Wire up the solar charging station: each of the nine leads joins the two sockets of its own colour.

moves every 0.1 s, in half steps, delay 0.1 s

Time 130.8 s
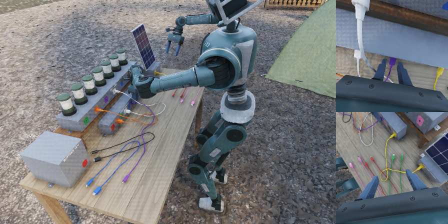C537 R502647614468588466427500569075e594599643 L443685536483599505531501595030e473619462

L517414493500498500500
L518416487500496500500e492456480
L513426475500494500500
L509450448500486500500
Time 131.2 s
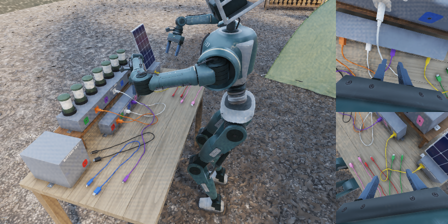C537 R502647614468588466427500569075e594599643 L447667534483598505529501596030e471610457

L505476420501476503500
L503496394502468505500
L501508379502464505500
L498514373500462504500e528498393
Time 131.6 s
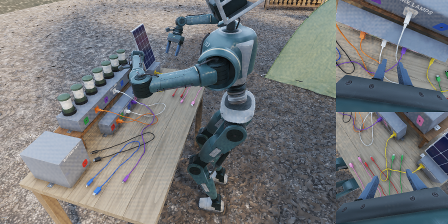C537 R502647614468588466427500569075e594599643 L448663516479598502511500599030e474610439

L499514371500462504500
L499512371499462506500
L499512371497462505500
L497512370497462505500
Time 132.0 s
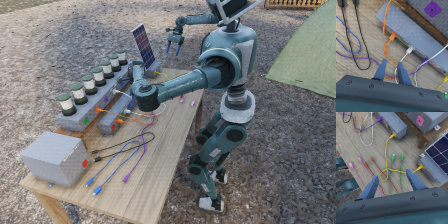C537 R502647614468588466427500569075e594599643 L448665489475597496484500599030e483610417

L499512371497462505500
L500512369497462505500
L501512370497462505500e569486427
L500512369497462505500e568482438
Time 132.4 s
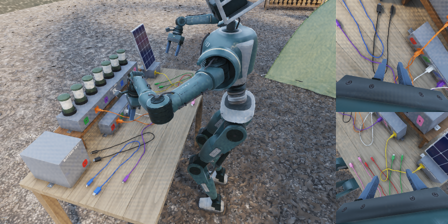C537 R502647614468588466427500569075e594599643 L448668462474596488458500591030e497608400

L501512370495462504500
L500512369495462504500
L501514370495462504500
L500522374495462504500
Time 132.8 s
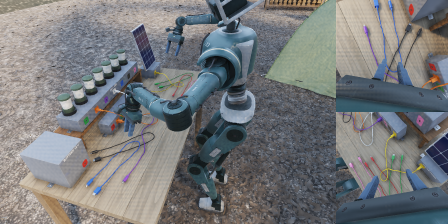C537 R502647614468588466427500569075e594599643 L448671435475594478435500576030e511605390

L501530379495462504500
L502544391496464503500
L503556407496468503500
L503560432497472501500
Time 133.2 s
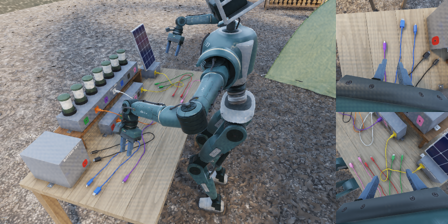C537 R502647614468588466427500569075e594599643 L449678411480593470417500556030e518604386

L502552456497478501500
L500536478499486502500
L501520489500492500500
L501508498
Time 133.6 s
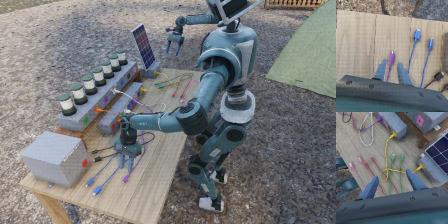C537 R502647614468588466427500569075e594599643 L449687403484593466410500543030e517606387

L500502500500498500500
hold
L500500500
hold
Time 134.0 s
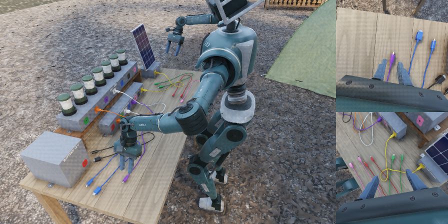C537 R502647614468588466427500569075e594599643 L449688403484593466409500542030e517606387

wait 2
L498508499
L496516495500502500500
L493530492
L494540490498502499500
L496544494
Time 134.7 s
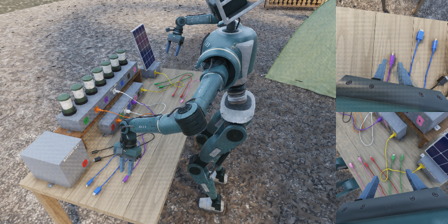C537 R502647614468588466427500569075e594599643 L448692401484593466410500543030e514607388

L498538499
L500524500
L500514500
L500508500503500499470
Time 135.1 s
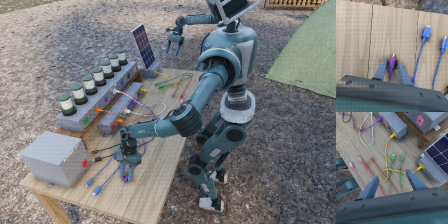C537 R502647614468588466427500569075e594599643 L448699401484592465410500543030e513609389

hold
hold
hold
hold
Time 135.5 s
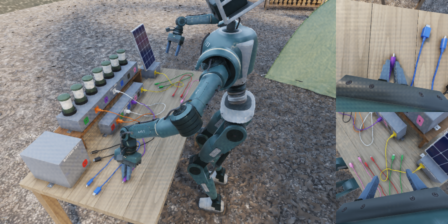C537 R502647614468588466427500569075e594599643 L447699401484593467410500543012e513609389

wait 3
L503502499
L502494501
L501476512
L501454525
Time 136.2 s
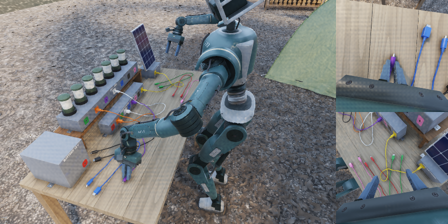C537 R502647614468588466427500569075e594599643 L448697402484593467410500543011e513609389

L508438542499502502500
L515430555499506502500
L523428564500514500500
L531432572501524498500
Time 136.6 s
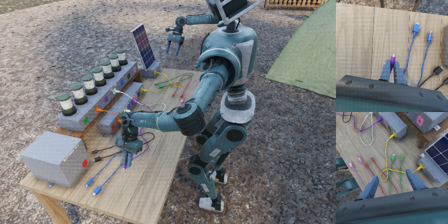C537 R502647614468588466427500569075e594599643 L451683413482593467412500548011e516606387

L528444582501534498500
L516454591500542500500
L496466604500548500500e462504517
L481474612500550500500e444506530
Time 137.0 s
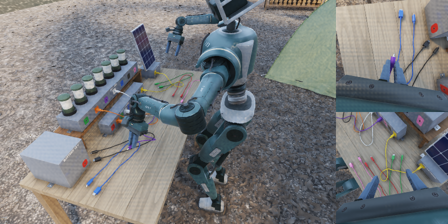C537 R502647614468588466427500569075e594599643 L454673431474593474429500571011e514605388

L472476616500550500500
L469478617501550498500
L469478617501550498500
L469478617500550500500
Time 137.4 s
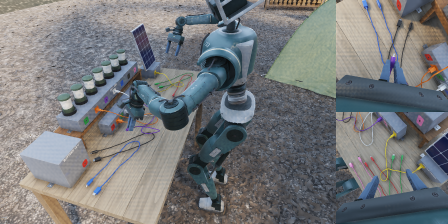C537 R502647614468588466427500569075e594599643 L448668455467593485459501591011e500607398

L471478618502550501500
L469478617502548501500
L462478613500546500500e443496567
L453480609500544500500e446494574
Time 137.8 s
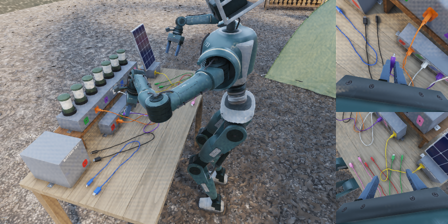C537 R502647614468588466427500569075e594599643 L441664479464593497493501600011e487608411

L443482599502538501500e452496576
L438488590502532501500e459496571
L437502578501530503500e466506570
L447514565499528502500e475512561
